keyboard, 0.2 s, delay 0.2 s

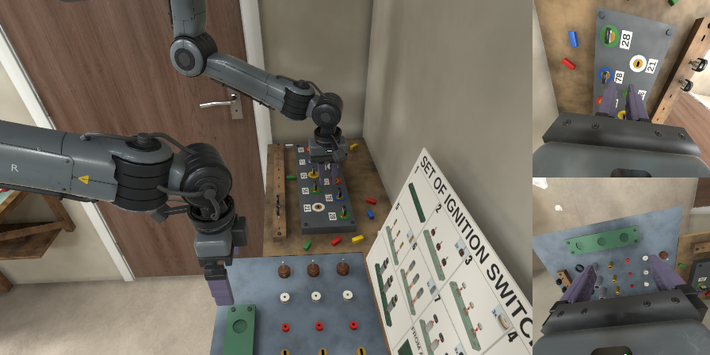R -113 467 369, 0 100 0, 2 0 100, 94. L 114 578 754, 0 100 0, -100 0 2, 21. Base. Camera 652, -6 59 80, 99 10 0

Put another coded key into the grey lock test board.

L> a42 f1 s3
